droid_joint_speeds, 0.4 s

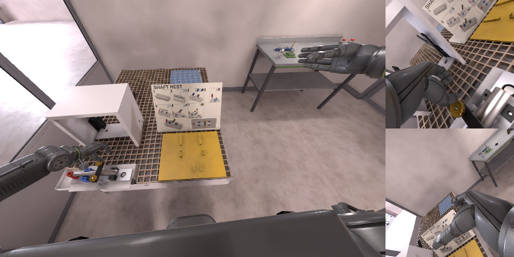R joints -1 67 42 123 -92 64 -85, 458 -345 1454, 48 85 -21, 82 -52 -24, 81, tips 13 -10 103, 18 89 104, 3 90 105, -11 90 102, -24 88 86. L joints 15 82 -45 107 65 -28 11, 444 385 1033, 0 0 -100, -95 32 0, 28, tips 14 -24 103, 20 -65 105, 5 -65 105, -9 -33 56, -18 -33 50. Torso joints 936. Base. Camera 129 -8 1599, 61 -6 -79, -10 -99 0

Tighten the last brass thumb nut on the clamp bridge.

[0.00, 0.01, -0.01, 0.00, 0.00, -0.01, 0.01, 0.00, 0.000, 0.000, 0.000, 0.000, 0.000, 0.000, 0.000, 0.000, 0.000, 0.000, 0.000, 0.000, 0.000, 0.000, 0.000, -0.05, 0.12, -0.04, -0.04, 0.21, 0.16, -0.17, 0.49, -0.001, 0.022, 0.002, 0.000, 0.000, 0.000, 0.000, 0.000, 0.000, 0.000, 0.000, 0.000, 0.000, 0.000, 0.000, 0.000, 0.000, 0.000, 0.000]
